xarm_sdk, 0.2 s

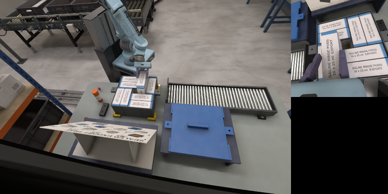R 360 -304 204, 28 -74 -62, -93 -36 1, 48. Base. Camera 773 -769 813, -38 46 -80, 85 51 -12
arm.set_servo_cartesian([359.5, -303.8, 204.1, 179.3, -51.9, -68.2])
arm.set_gripper_position(561)
base.move(0.0, 0.0, 0.0)

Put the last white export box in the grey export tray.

arm.set_servo_cartesian([360.4, -302.1, 169.1, 179.3, -51.9, -67.7])
arm.set_gripper_position(456)
base.move(0.2, 0.0, 0.0)
